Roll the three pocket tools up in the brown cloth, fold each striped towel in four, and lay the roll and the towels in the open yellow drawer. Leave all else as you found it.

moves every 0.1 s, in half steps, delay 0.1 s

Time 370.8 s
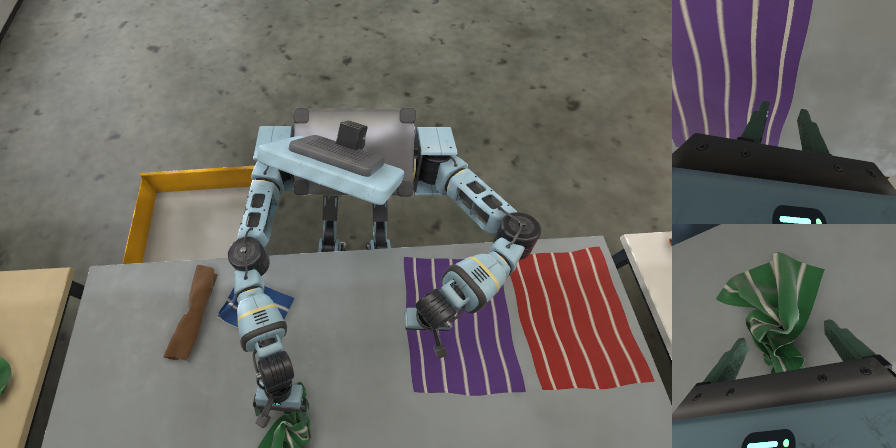C563 R461782244498584446400500504110e429741344 L550768303500600500400500503041e609724352

R513538494484500501500
R506542494491500501500
R500542493496500500500
R500540493496498500500e505516497
R499534494496498500494
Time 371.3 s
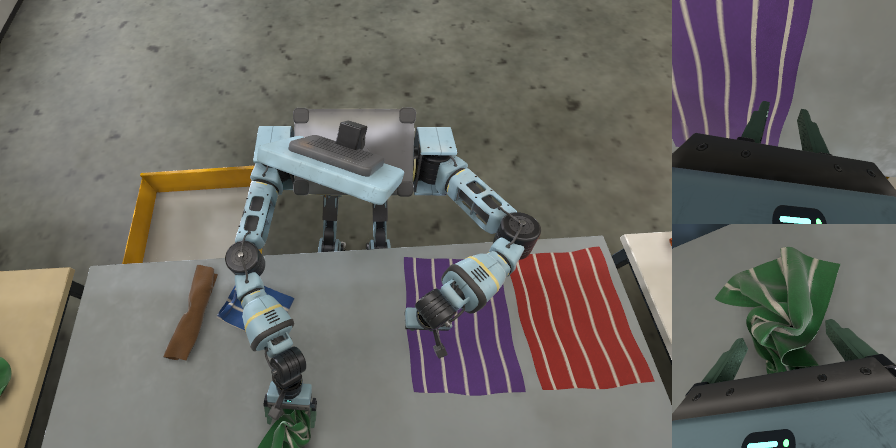C563 R464793242497578437400500504110e427747344 L550768303500600500400500503041e609724352

R500522496497500499500
R501512497
hold
R500500500498500501500
R500498500498500501486
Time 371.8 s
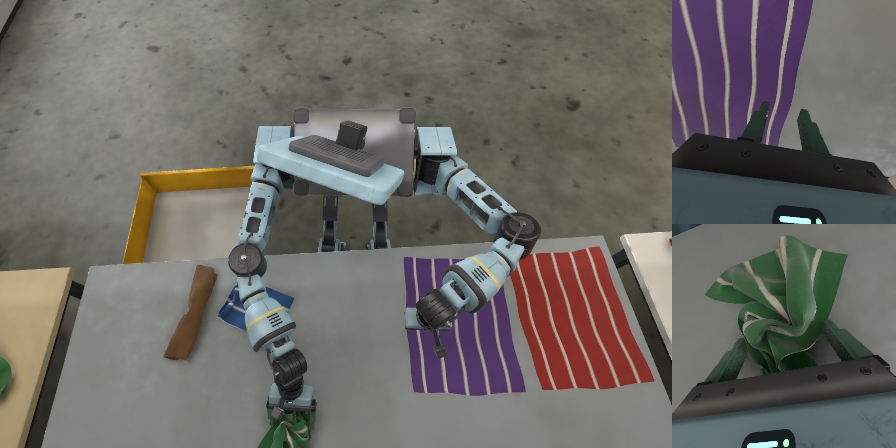C563 R464797241498577436400500504104e428748344 L550768303500600500400500503041e609724352

hold
hold
R500500500
R498500501500500500490
R498500501500500500490
